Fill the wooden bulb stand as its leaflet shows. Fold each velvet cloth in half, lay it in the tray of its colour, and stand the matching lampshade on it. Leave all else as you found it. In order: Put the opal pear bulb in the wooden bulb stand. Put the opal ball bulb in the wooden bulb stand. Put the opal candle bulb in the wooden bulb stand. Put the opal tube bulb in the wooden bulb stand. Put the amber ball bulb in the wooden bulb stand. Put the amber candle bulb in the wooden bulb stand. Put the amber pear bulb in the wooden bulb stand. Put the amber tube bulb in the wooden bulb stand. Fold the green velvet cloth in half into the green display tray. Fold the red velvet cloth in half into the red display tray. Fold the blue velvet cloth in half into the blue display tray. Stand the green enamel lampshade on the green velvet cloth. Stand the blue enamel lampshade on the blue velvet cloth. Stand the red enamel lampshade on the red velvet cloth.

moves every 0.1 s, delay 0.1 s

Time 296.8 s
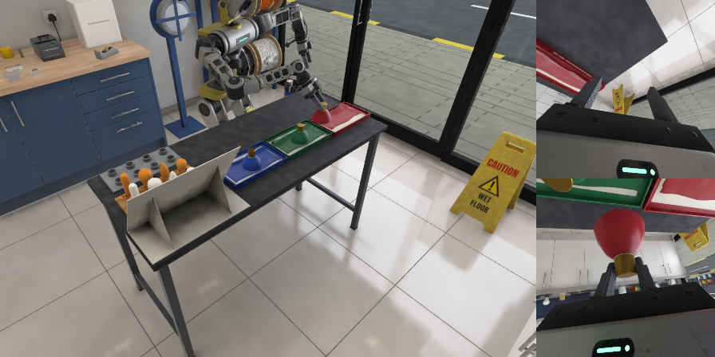C540 R564699614561574472541500591033e465671604 L555698735533594492524500597080e533647812

R518499526500495499500
R517499526500495500500
R517500527500495500500
R518500527500496500500
R517499527500496500500
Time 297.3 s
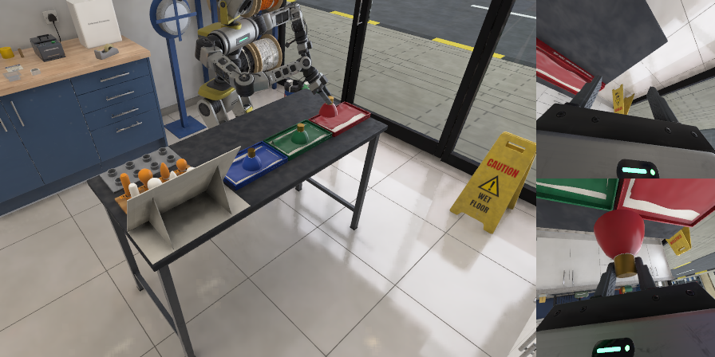C540 R574699629564574478532500595033e474671612 L555698735533594492524500597080e533647812

R517499527500495500500
R517500526500495500500
R517500526500495499500
R517499527500495499500
R517499527500496500500
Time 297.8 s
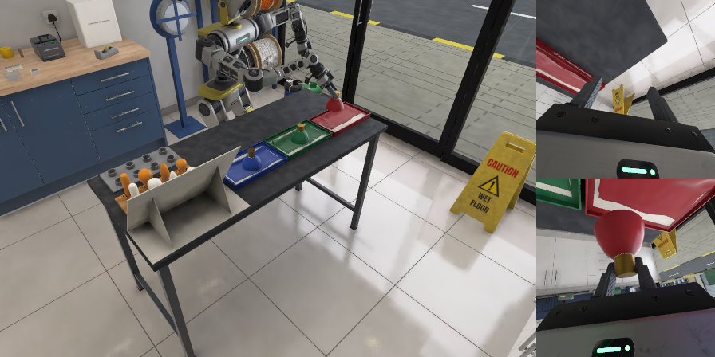C540 R584699644565574484524500597033e483669622 L555698735533594492524500597080e533647812

R517500527500496500500
R517501526500495500500
R517503525500495500500
R513512520500497499500
R508522513500498499500
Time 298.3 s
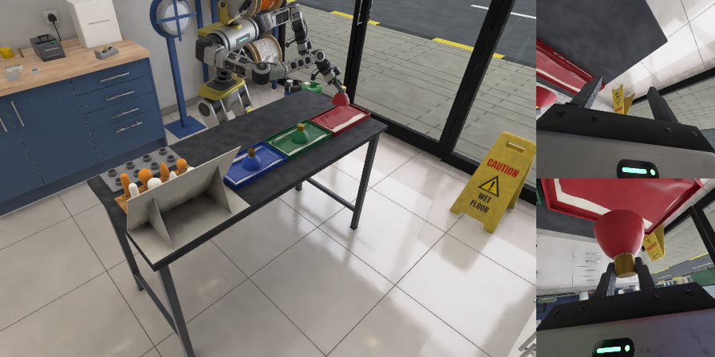C540 R593700659566574490515500599033e491667635 L555698735533594492524500597080e533647812

R504528506
R501529502
R500526500
R499523500
R499517501
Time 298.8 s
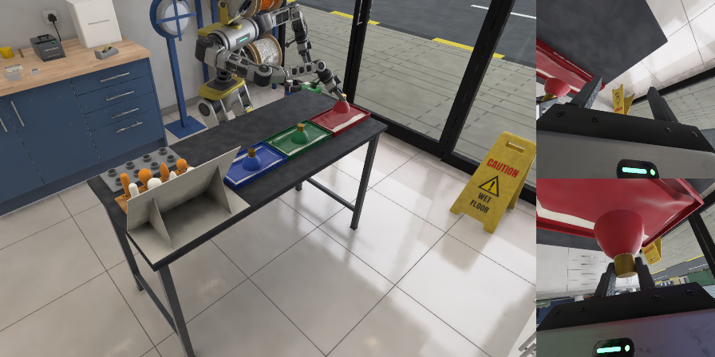C540 R596714662567574491513500599033e492673641 L555698735533594492524500597080e533647812

R500512500
hold
hold
hold
hold
hold
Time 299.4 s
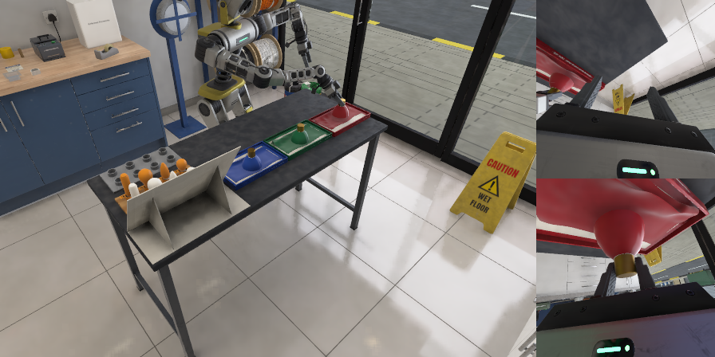C540 R596720663567574491513500599033e491675642 L555698735533594492524500597080e533647812

R500500499
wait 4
R500502500
R500504500
R499505501
R499505501
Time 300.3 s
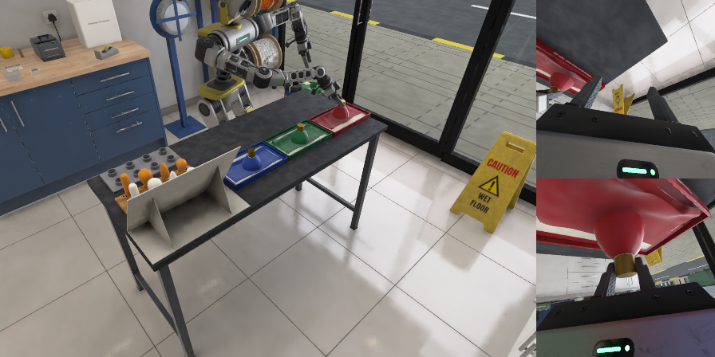C540 R596721662567574491513500599033e491676642 L555698735533594492524500597080e533647812

R500505501
R500505501
R500505501500500501500
R500505500
R500505500
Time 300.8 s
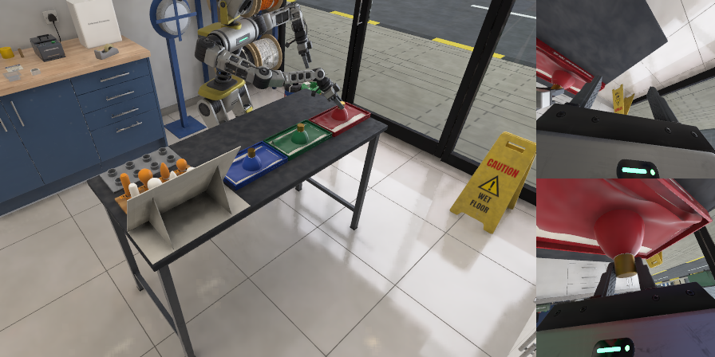C540 R596724663566574491513500599033e491677643 L555698735533594492524500597080e533647812

R499506501
R499505501
R500504501
R500504501
hold
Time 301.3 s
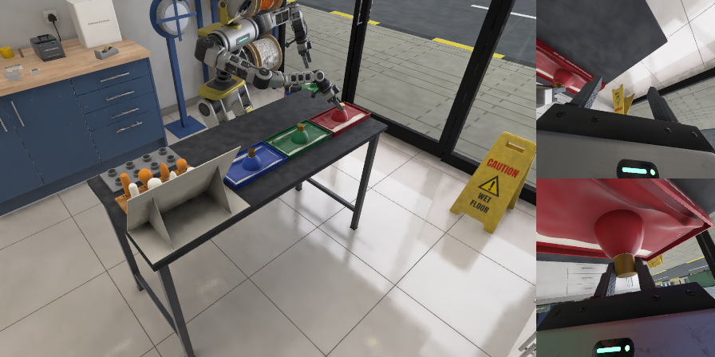C540 R595726663567574491513500599033e491678644 L555698735533594491524500597080e533647812

R500500500500500500500
R500500499
hold
hold
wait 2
R500501499501500501535
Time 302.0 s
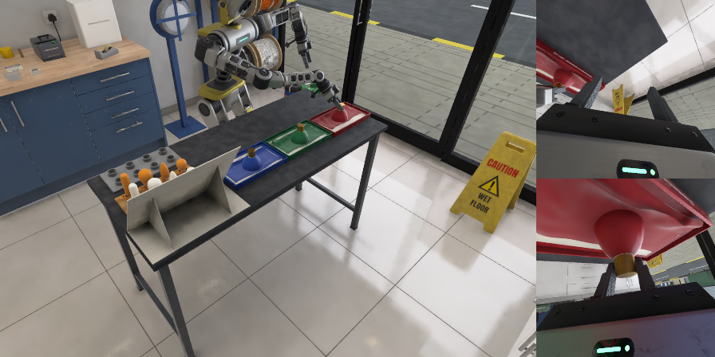C540 R595726663567574491513501599033e491678644 L555698735533594492524500597080e533647812

hold
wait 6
R500500501
hold
hold
R499494500
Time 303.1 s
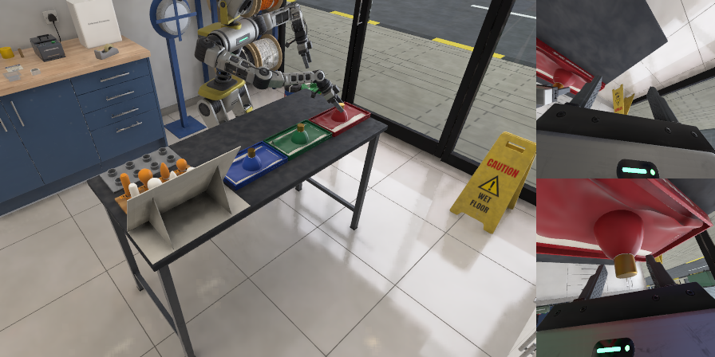C540 R595726663566574491513500599068e491678644 L555698735533594492524500597080e533647812

R499486500
R499478500
R499474499
R498472499
R495473499
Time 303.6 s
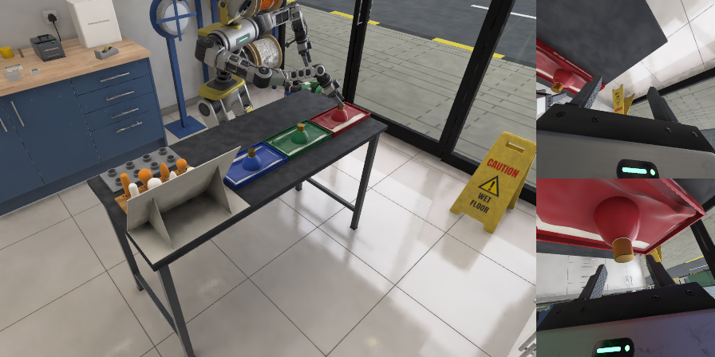C540 R595718663566574491513500599068e491675641 L555698735533594491524500597080e533647812

R488477497500501500500
R480484494500502500503
R475490493500503501500
R473495493500503502503
R472496493500503502500
